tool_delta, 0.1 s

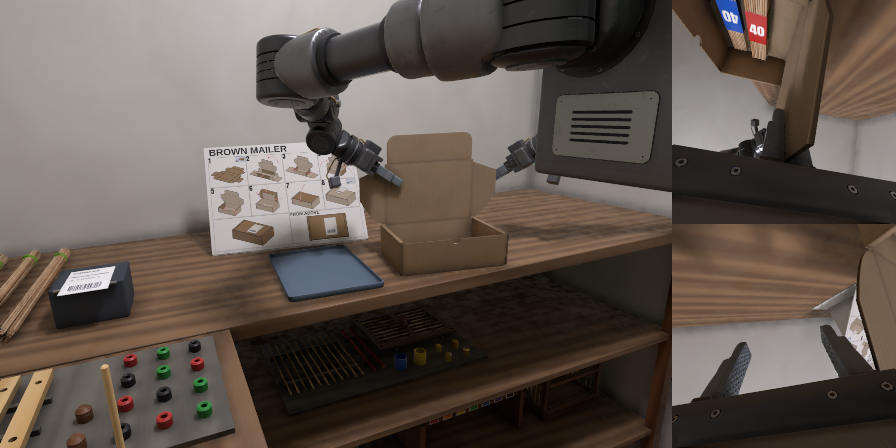R 414 198 1146, -65 57 50, -62 0 -79, 79. L 139 179 1027, 80 58 15, -18 0 98, 3. Base. Camera 362, -1 26 96, 100 4 0

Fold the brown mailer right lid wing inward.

R506506491 L500500500500500500497 B500500500
